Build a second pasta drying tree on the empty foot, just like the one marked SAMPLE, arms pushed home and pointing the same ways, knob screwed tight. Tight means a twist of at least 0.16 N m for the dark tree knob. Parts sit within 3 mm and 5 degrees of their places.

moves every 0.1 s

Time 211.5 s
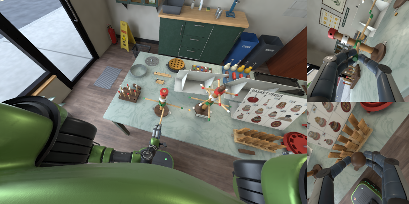C559 R698672253529584546539533414028t500477645i512522646m488522646e605644227 L512686306529499596531595492003t500508645i512489646m488488646e408647264

L486508510505497505500
L495504514503498502500
L500501514
L501500509
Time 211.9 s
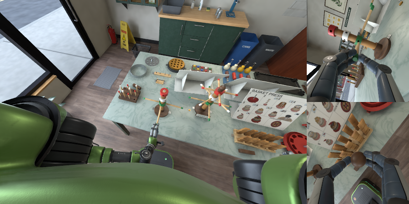C559 R698672253529584546539533414028t500477645i512522646m488522646e605644227 L509688310527495596526596497003t500508645i512489646m488488646e407647261

hold
hold
hold
L497500501500501500500
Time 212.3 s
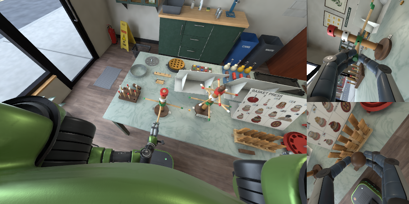C559 R698672253529584546539533414028t500477645i512522646m488522646e605644227 L509688311527495596526596497003t500508645i512489646m488488646e407647260

L496501501501503500500
L495502502502504500500
L496502502503505499500
L497501505
